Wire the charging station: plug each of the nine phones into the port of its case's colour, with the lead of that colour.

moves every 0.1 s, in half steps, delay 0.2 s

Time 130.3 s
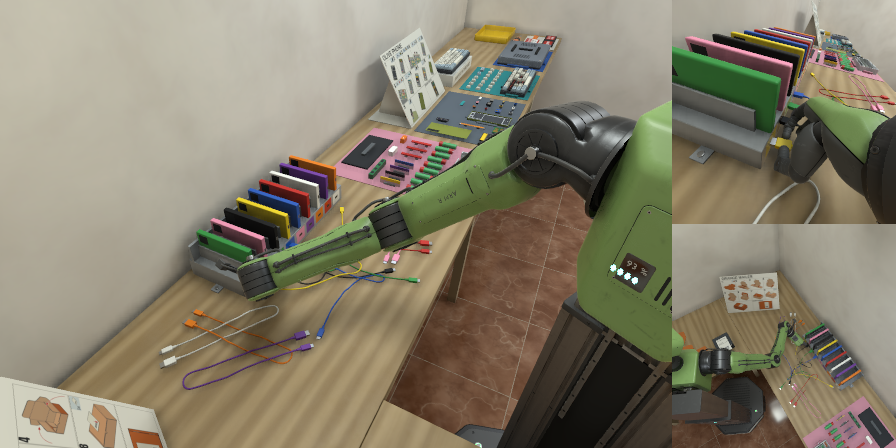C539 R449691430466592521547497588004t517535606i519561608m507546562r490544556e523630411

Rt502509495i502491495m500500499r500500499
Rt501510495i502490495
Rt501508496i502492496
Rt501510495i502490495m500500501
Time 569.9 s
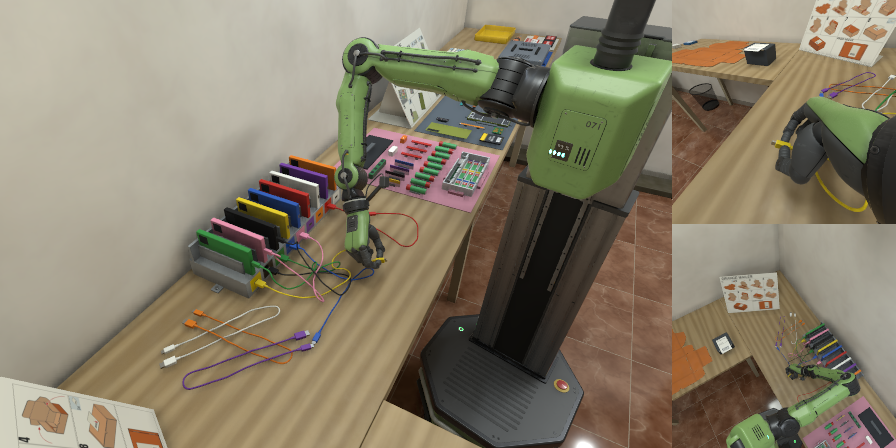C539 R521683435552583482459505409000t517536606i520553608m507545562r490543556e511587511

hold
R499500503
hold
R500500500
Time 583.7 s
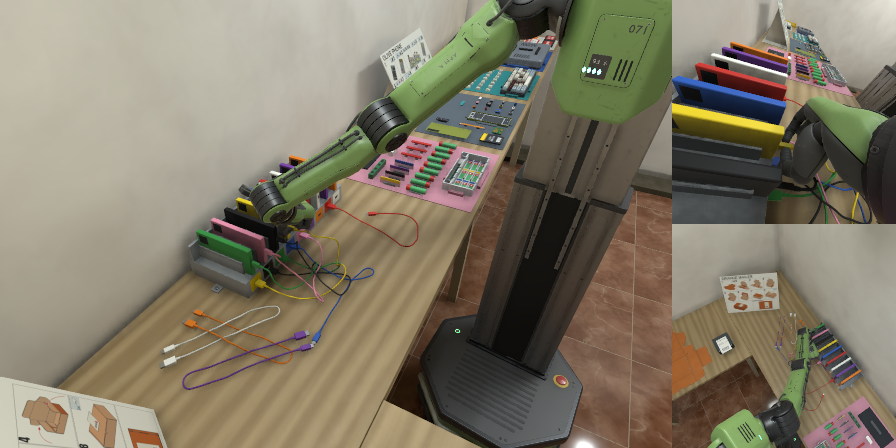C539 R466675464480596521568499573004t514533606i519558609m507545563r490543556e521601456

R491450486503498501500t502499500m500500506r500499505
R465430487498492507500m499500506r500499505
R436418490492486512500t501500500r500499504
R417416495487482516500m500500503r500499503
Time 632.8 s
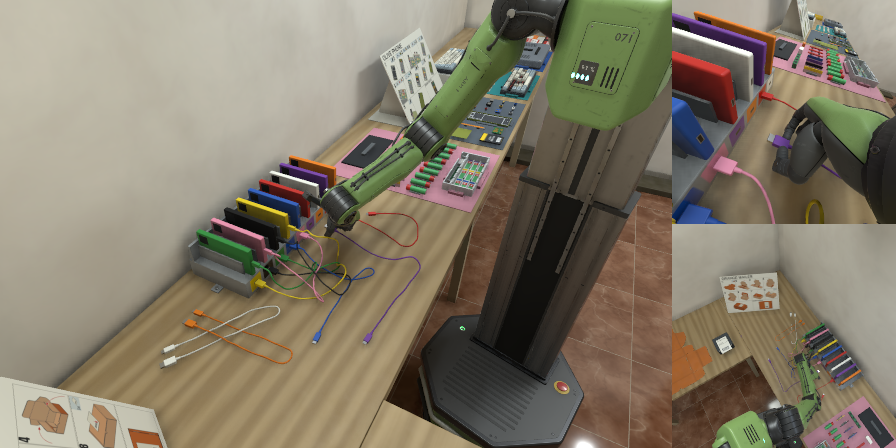C539 R492689477469594513553506585004t519533606i520559608m507545563r490543556e551626490

R507470487495488507500
R508462485493486508500
R506466486493486508500
R503480492
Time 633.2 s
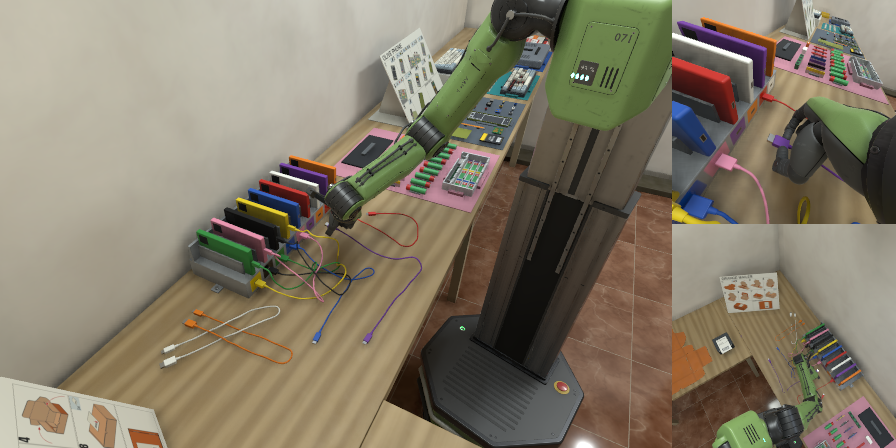C539 R493684475464593508547510588004t519533606i520559608m507545563r490543556e553626493

R501492497
R499498498500500500500
R499500498
B500500499
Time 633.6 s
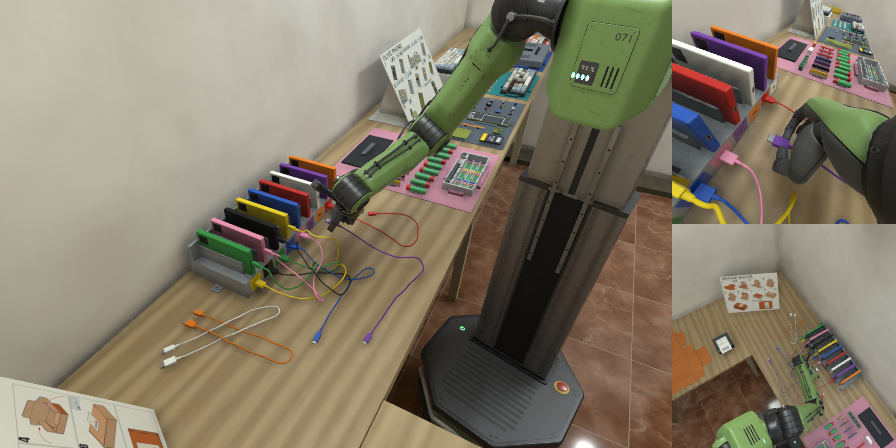C539 R493682474462592505543512589004t519533606i520559608m507545563r490543556e554626496

B500500490
B500500476
R501500502 B500500466
B500500470
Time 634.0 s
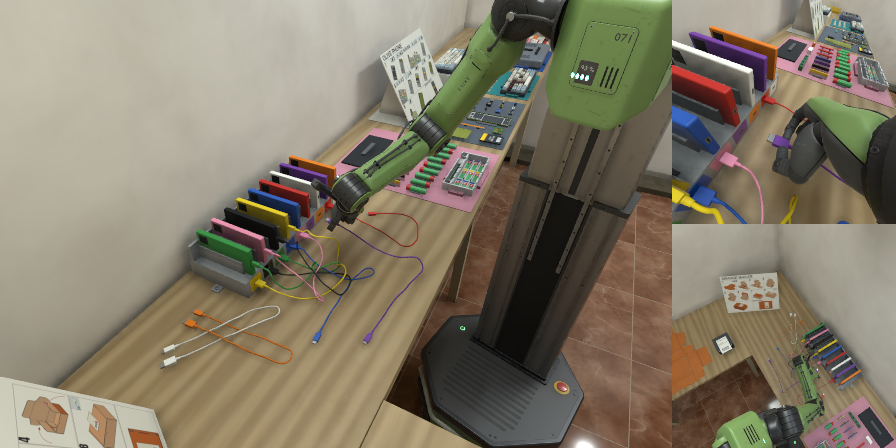C539 R493682477462592506546512588004t519533606i520559608m507545563r490543556e555626498

hold
hold
R500500496
hold
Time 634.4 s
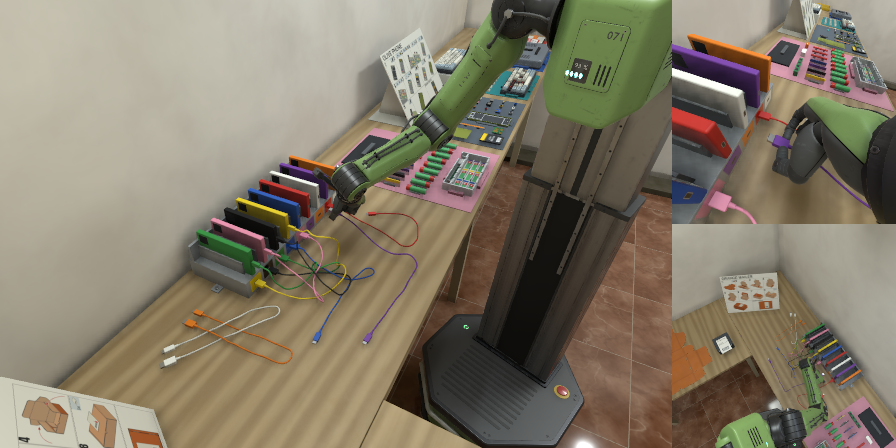C539 R495682485463592508550513585004t519533606i520559608m507545563r490543556e557626502

hold
hold
hold
hold
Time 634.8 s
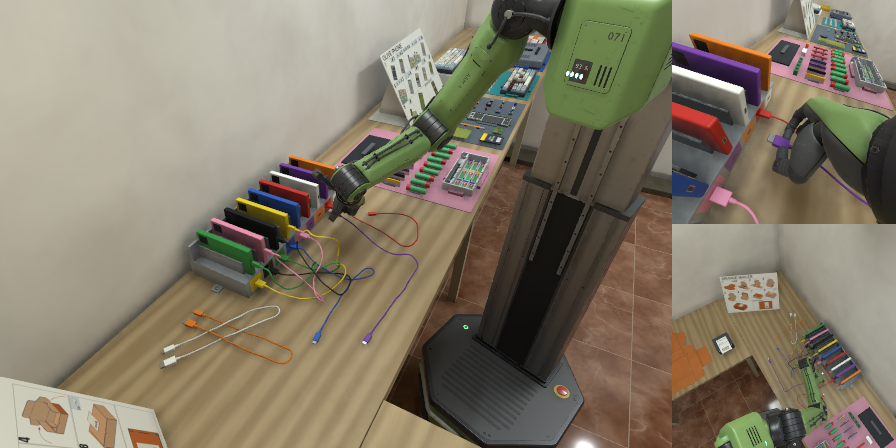C539 R495682485463592508550513586004t519533606i520559608m507545563r490543556e557626501

hold
R503508486499502494500
R506518475497504488500
R508528464497504483500
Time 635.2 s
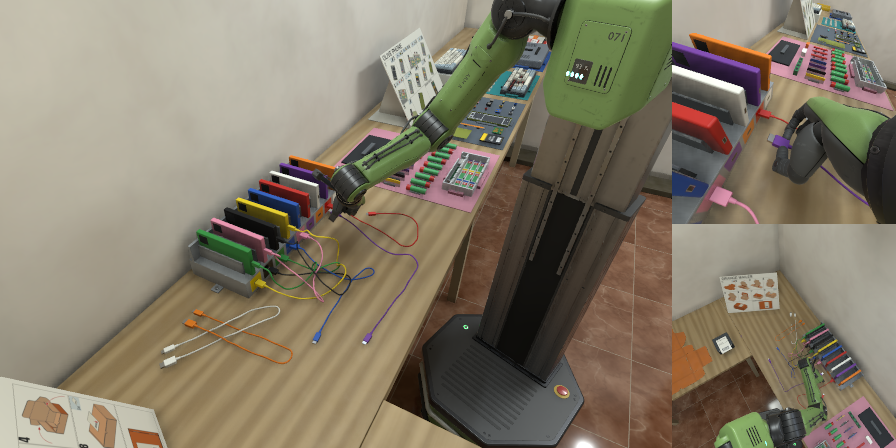C539 R495682484464593508551512585004t519533606i520559608m507545563r490543556e557626500

R506528461497506480500
R507526462497506480500
R506518472499504484500t502508497i500491495
R505510485499502491500
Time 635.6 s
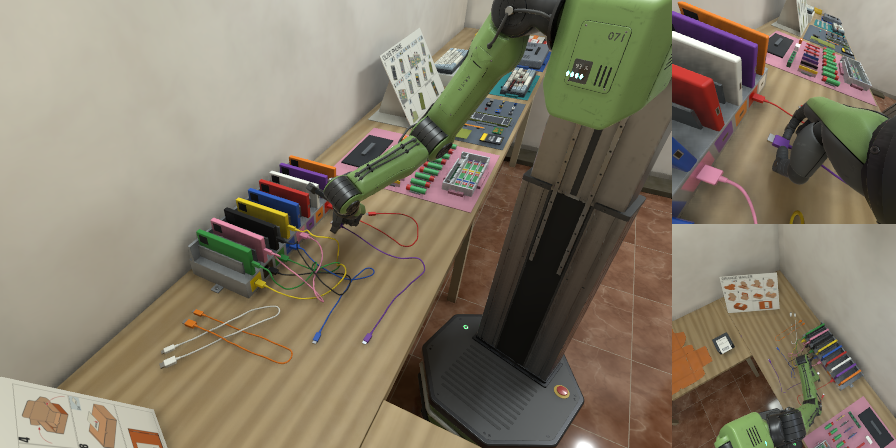C539 R497688476476597508555507583004t519533606i520559608m507545563r490543556e554627490

hold
hold
hold
hold
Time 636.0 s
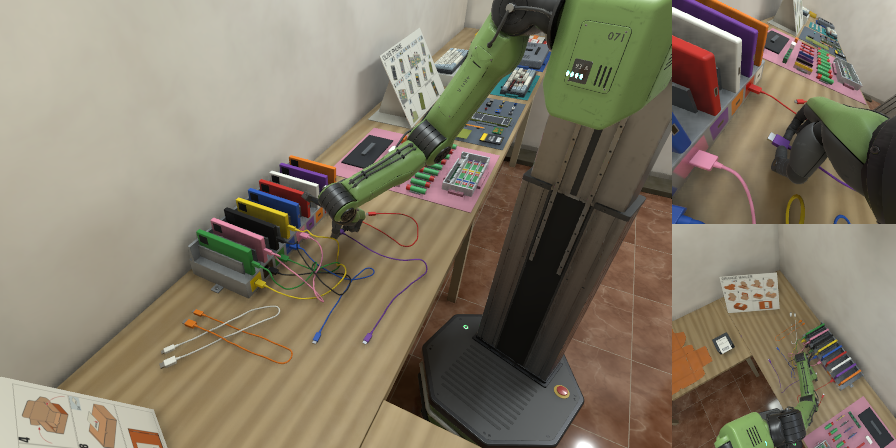C539 R497689475480598508556505583004t521533606i518558608m507545563r490543556e553627487

hold
hold
hold
hold
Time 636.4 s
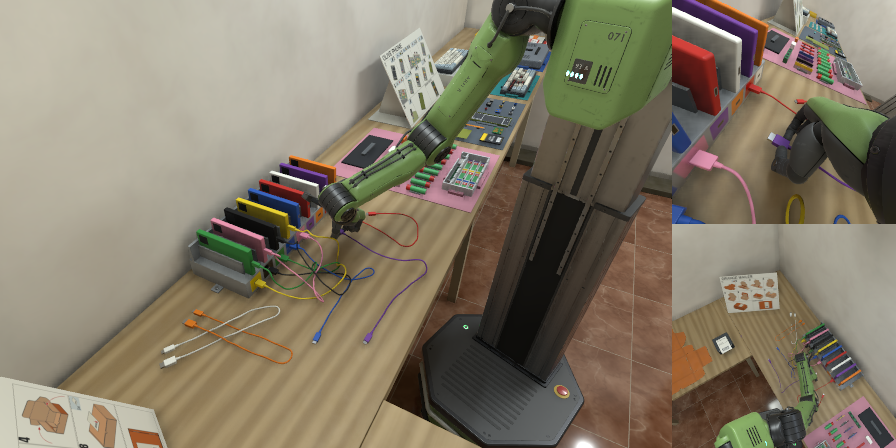C539 R497690475480598508556505583004t521533606i518558608m507545563r490543556e553627487

hold
hold
Rt499508497
hold
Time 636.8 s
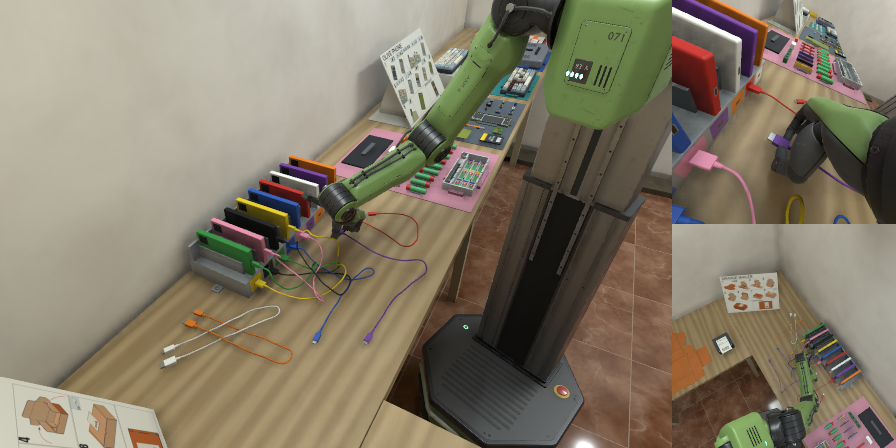C539 R497690475480598508556505583004t521533606i518558608m507545563r490543556e553627487

hold
hold
hold
hold
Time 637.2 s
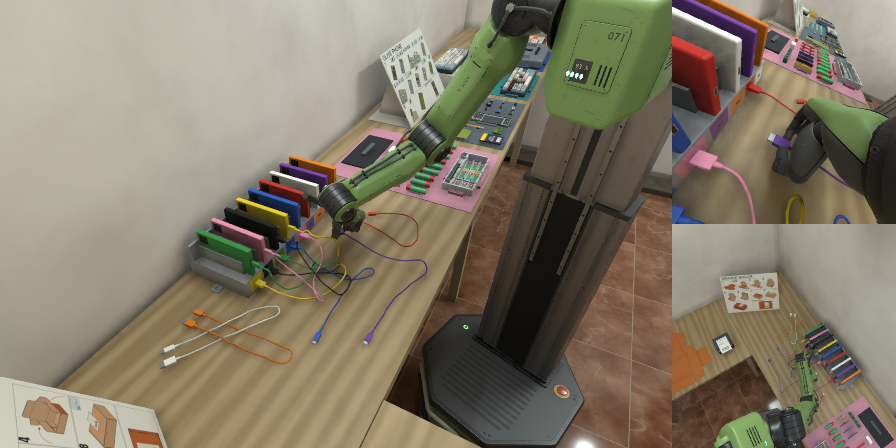C539 R497690475480598508556505583004t519533607i518558608m507545563r490543556e553627487

hold
hold
hold
hold
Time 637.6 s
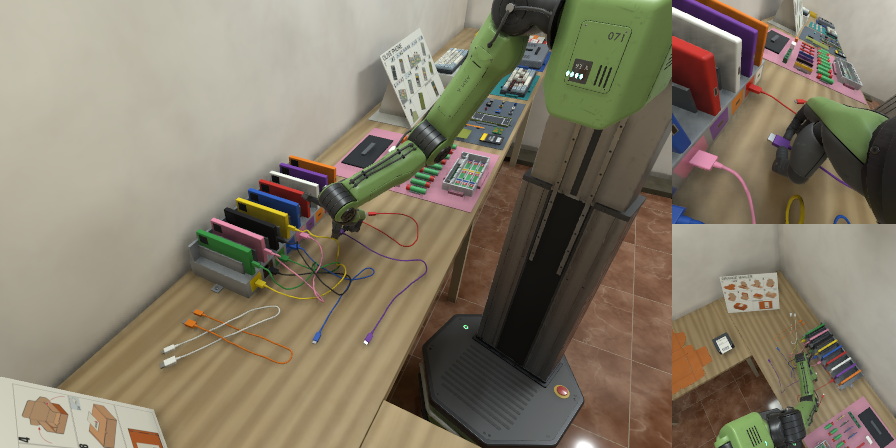C539 R497690475480598508556505583004t519533607i518558608m507545563r490543556e553627487

hold
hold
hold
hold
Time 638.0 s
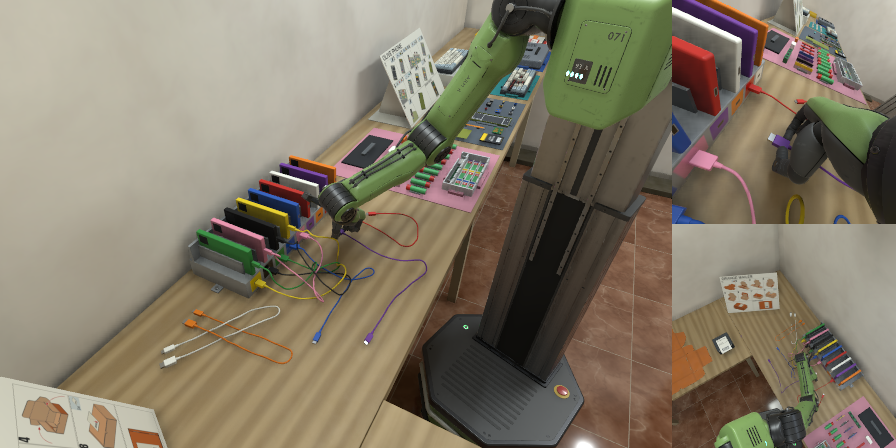C539 R497690475480598508556505583004t519533607i518558608m507545563r490543556e553627487

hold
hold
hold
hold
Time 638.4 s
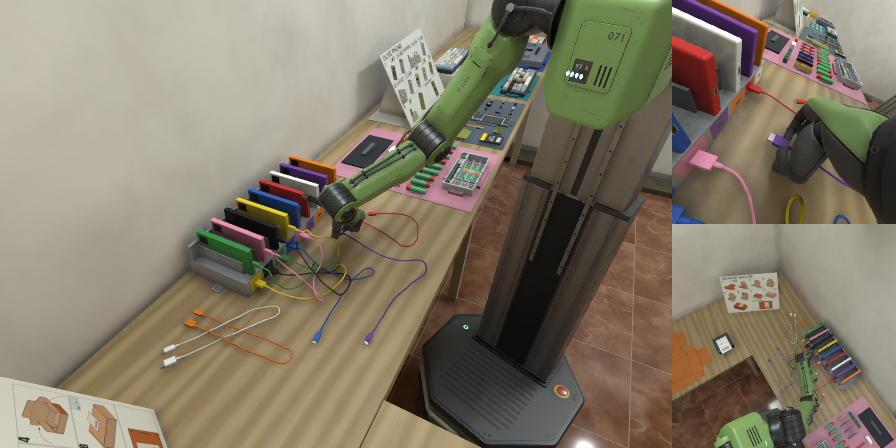C539 R497690475480598508556505583004t519533607i518558608m507545563r490543556e553627487

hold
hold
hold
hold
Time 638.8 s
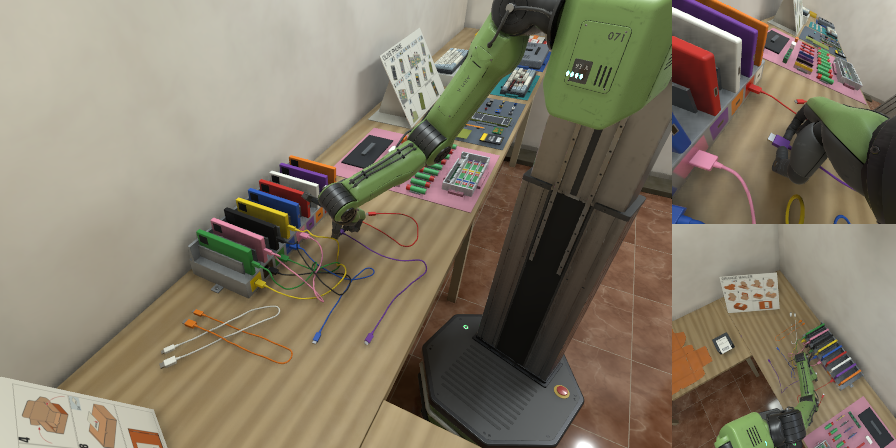C539 R497690475480598508556505583004t519533607i518558608m507545563r490543556e553627487

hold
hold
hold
Rt499508496
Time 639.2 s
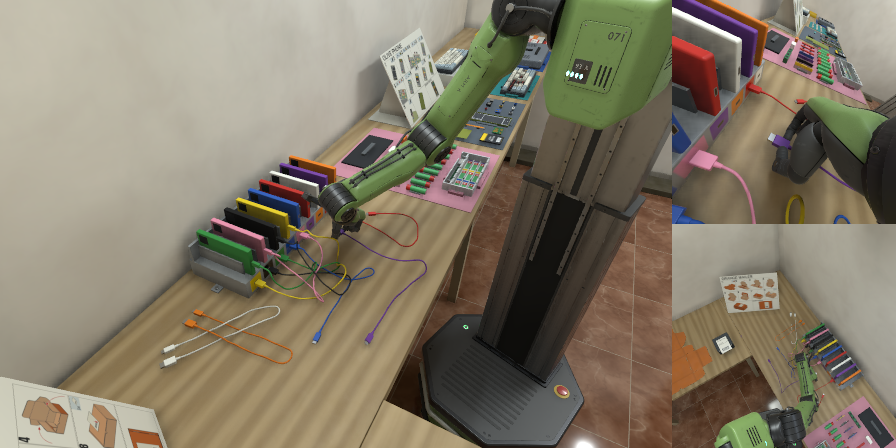C539 R497690475480598508556505583004t519533607i518558608m507545563r490543556e553627487

hold
hold
hold
hold
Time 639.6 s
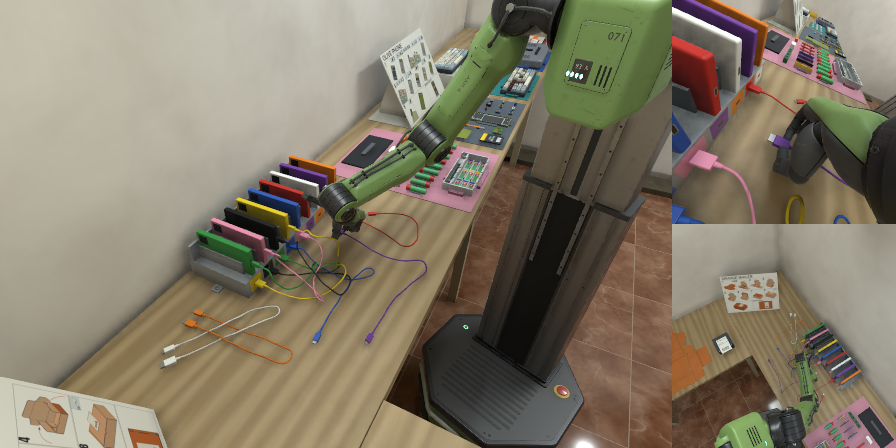C539 R497690475480598508556505583004t518533606i518559608m507545563r490543556e553627487

hold
hold
hold
hold
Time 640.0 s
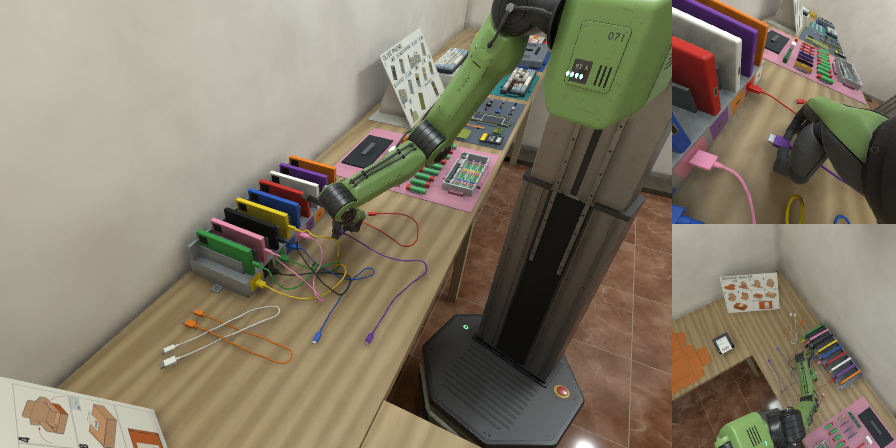C539 R497690475480598508556505583004t518533606i518559608m507545563r490543556e553627487

hold
R490504506500496500500
R479506511498492501500
R470506516498488501500
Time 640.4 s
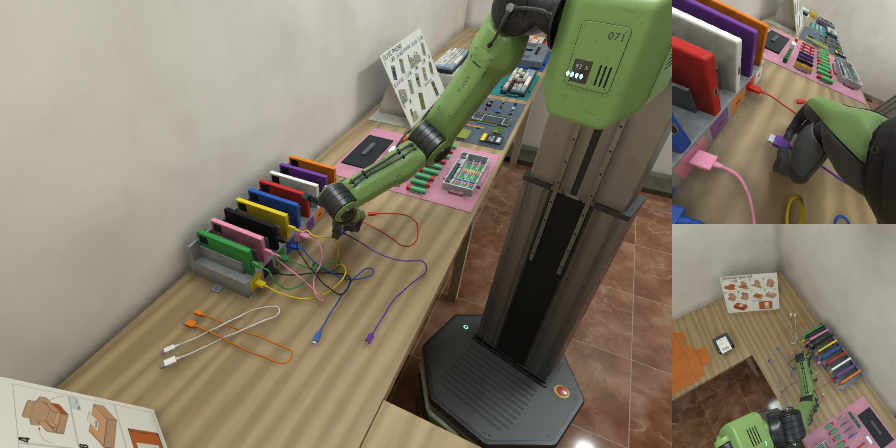C539 R497690475480598507555505583004t518533606i518559608m507545563r490543556e552627487

R467506518497486499500
R465506519498488501500
R467504518498490501500
R470502516498492501500
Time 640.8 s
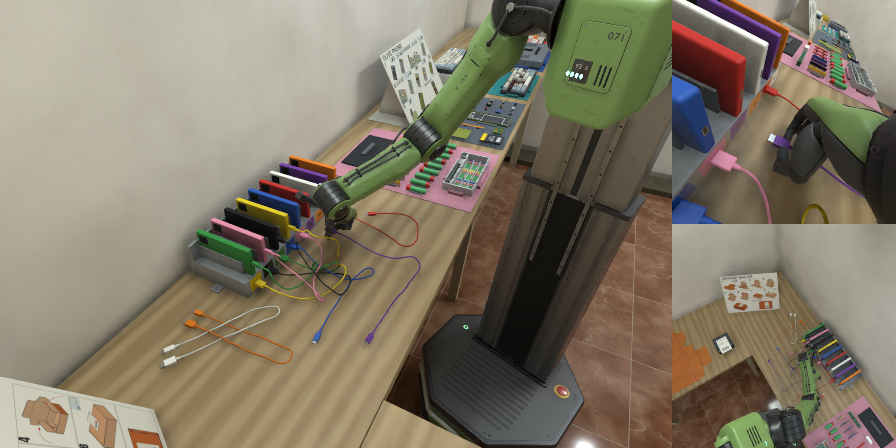C539 R490691478480598504548506588004t518533606i518559608m507545563r490543556e549625488

R473502517
R478502514501498502500
R481500512
R485498509
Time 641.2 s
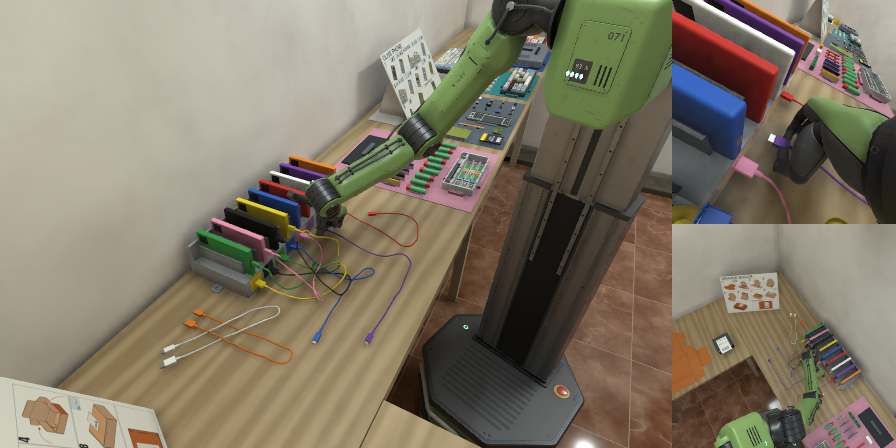C539 R484692482479598503545507589004t518533606i518559608m507545563r490543556e546624489

R488498507
R492500505
R495500503
R496500500
